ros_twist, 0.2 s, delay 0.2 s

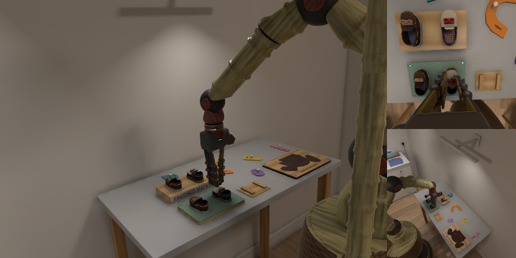R 483 142 80, 0 -1 -100, 1 -100 1, 22. Base. Camera -266 742 559, 79 -54 -29, -58 -81 -7

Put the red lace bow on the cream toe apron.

twist: {linear: {x: -0.003, y: 0.000, z: 0.000}, angular: {x: 0.01, y: 0.01, z: 0.00}}
gripper: {position: 0.022}
cmd_vel: {linear: {x: 0.000, y: 0.000}, angular: {z: 0.00}}
